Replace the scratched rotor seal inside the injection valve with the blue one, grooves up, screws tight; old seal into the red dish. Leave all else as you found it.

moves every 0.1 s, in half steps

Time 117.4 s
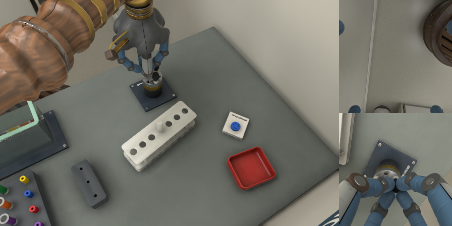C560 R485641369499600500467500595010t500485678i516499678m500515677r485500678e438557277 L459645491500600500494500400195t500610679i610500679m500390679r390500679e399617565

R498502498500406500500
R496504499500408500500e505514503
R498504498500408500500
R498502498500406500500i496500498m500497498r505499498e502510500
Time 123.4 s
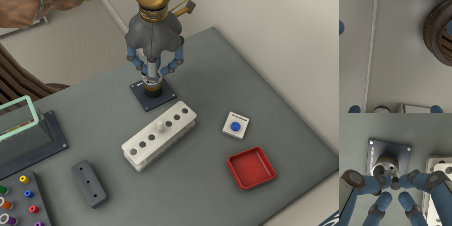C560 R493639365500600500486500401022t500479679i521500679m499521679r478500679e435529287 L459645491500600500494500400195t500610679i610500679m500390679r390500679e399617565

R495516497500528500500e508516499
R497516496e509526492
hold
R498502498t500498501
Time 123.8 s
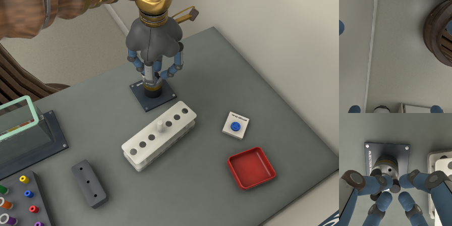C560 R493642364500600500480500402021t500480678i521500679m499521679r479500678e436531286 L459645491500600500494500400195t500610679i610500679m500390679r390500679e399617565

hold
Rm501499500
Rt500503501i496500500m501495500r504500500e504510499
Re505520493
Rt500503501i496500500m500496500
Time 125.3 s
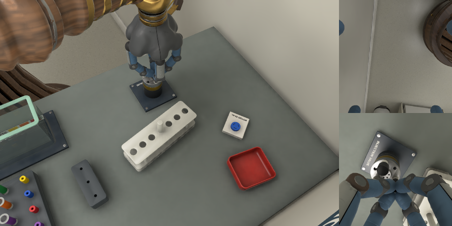C560 R493641364500600500532500405004t500488676i512500675m500512676r487499675e436540281 L459645491500600500494500400195t500610679i610500679m500390679r390500679e399617565

R498504500500406500500i494500497m500493496r506501497e507528495
R498504500500406500500t500503498i493500496m500492495r507501496
R498504498500406500500t500504497i492500495m501491494r508501495e505528495
R498504498500404500500t500505497i491500495m501490494r509500495
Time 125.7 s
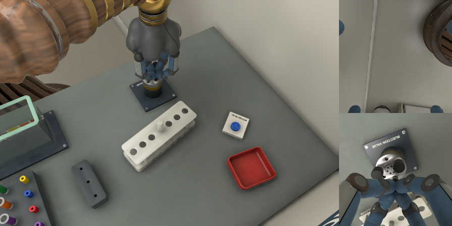C560 R493641364500600500586500449004t500488675i512500675m500512675r487499675e437545280 L459645491500600500494500400195t500610679i610500679m500390679r390500679e399617565

R498504498500404500500i490500494m500489493r510501494e506526497
R498504498500406500500
R498504498500406500500e506524499
R498504498500404500500
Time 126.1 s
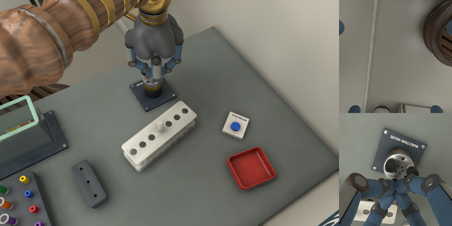C560 R493641364500600501598500519003t500488675i512500675m500512675r487499675e437550278 L459645491500600500494500400195t500610679i610500679m500390679r390500679e399617565

R498504498500404500500e506522501
R498504498500406500500
R498504498498406500500e506520501
R498504498498406500500
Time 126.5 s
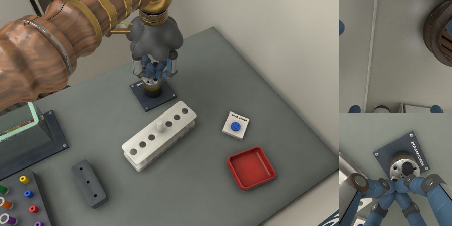C560 R493641365500600500562500579003t500488675i512500675m500512675r487499675e437554278 L459645491500600500494500400195t500610679i610500679m500390679r390500679e399617565

R498504498500404500500e504518499
R498504498500404500500
R498504498500406500500e504516501
R498504498500406500500
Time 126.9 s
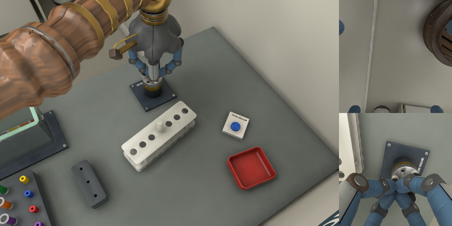C560 R493641365499600500495500600003t500488675i512500675m500512675r487499675e438557277 L459645491500600500494500400195t500610679i610500679m500390679r390500679e399617565

R498504498500404500500e504516501
R498504498500404500500
R498504498500406500500e502516498
R500504498500406500500e502512500
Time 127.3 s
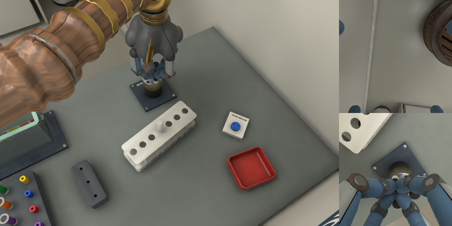C560 R493641364499600499430500572003t500488675i512500675m500512675r487499675e438560277 L459645491500600500494500400195t500610679i610500679m500390679r390500679e399617565

R500504498500404500500
R498504498500404500500e502514500
R498504498502406500500
R498504500502406500500e502514500
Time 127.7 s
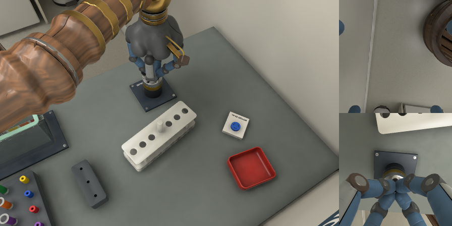C560 R493641364500600500400500508003t500488675i512500675m500512675r487499675e438562276 L459645491500600500494500400195t500610679i610500679m500390679r390500679e399617565

R498504500500406498500
R498504500500404498500e502510502
R500504500500404500500
R500504498500408500500e502510502
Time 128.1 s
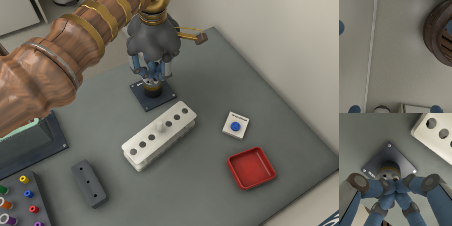C560 R493641364500600499420500440003t500488675i512500675m500512675r487499675e438564276 L459645491500600500494500400195t500610679i610500679m500390679r390500679e399617565

R498504498500438500500
R498504500500474500500
hold
hold
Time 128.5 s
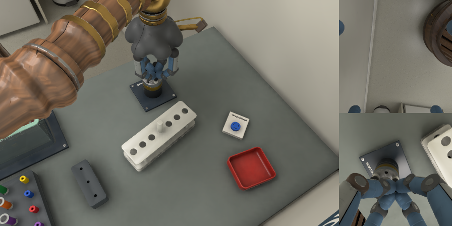C560 R493641364501600499440500420003t500489675i512500675m500512675r487500675e438564276 L459645491500600500494500400195t500610679i610500679m500390679r390500679e399617565

hold
Rt500502499i493500496m500492496r507500496
Rt500496502i501500500m500501500r499500500
Rt500491504i508500503m500508503r493500503
Rt500490504i509500504m500510504r491500504
R498504498t500491503i509500504m500511504r491501504
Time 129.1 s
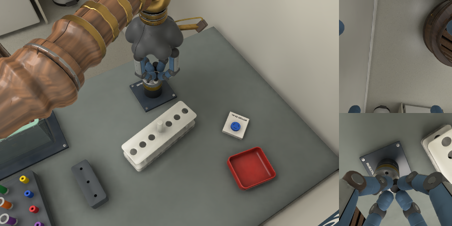C560 R493641365501600499440500420014t500480679i519500678m500514676r481500678e438564276 L459645491500600500494500400195t500610679i610500679m500390679r390500679e399617565

Rt500497501i504500502m500512505r495500502
Rm500510504r499500500
Rm500501501r498500501
R496492499m500498500
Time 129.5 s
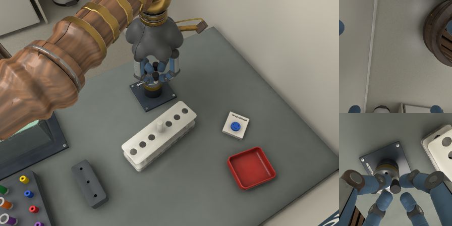C560 R493641364500600500440500420027t500478679i521500679m500524680r480499678e438564276 L459645491500600500494500400195t500610679i610500679m500390679r390500679e399617565

R496484499502504500500m500497499r497501502
R498484498502532500500m500498499r498501501
R500488498500570500500r500501500e503488506
R498492498500590500500e503482508
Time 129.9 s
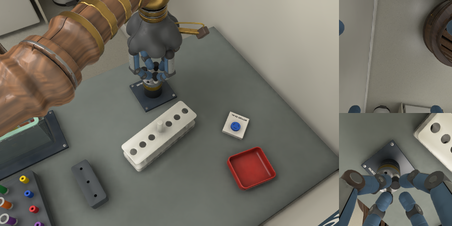C560 R493639364500600500416500446024t500478679i521500679m500522679r478500679e438563276 L459645491500600500494500400195t500610679i610500679m500390679r390500679e399617565

R494496499500594500500r501500500e500488502
R489498498500594500500
R489498496500594500500e498492498
R489500496500594500500e498486500
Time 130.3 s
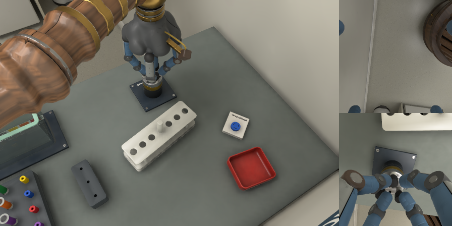C560 R491638364500600500401500515024t500478679i521500679m500522679r479500679e437560275 L459645491500600500494500400195t500610679i610500679m500390679r390500679e399617565

R489500496500594500500e498488500
R493498497500592500500e501488504
R498498498500592500500
R498498500500594500500e503490506
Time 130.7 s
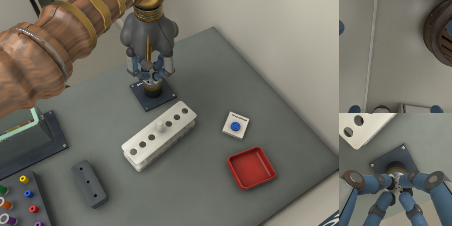C560 R490639364500600499435500576024t500478679i521500679m500522679r479500679e436557275 L459645491500600500494500400195t500610679i610500679m500390679r390500679e399617565

R498500498500594500500
R498498498500594500500e501486504
R498498498500594500500
R498498498500594500500e501484506
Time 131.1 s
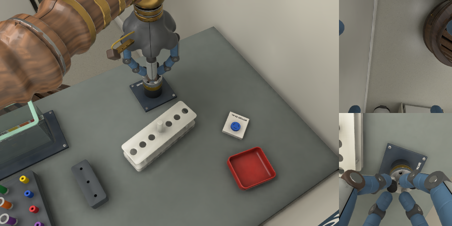C560 R490639364500600499502501600024t500478679i521500679m500522679r479500679e436553276 L459645491500600500494500400195t500610679i610500679m500390679r390500679e399617565

R498500498502592500500
R498498498502592500500e501484508
R498500500500594500500
R499498504500594500500e504484509
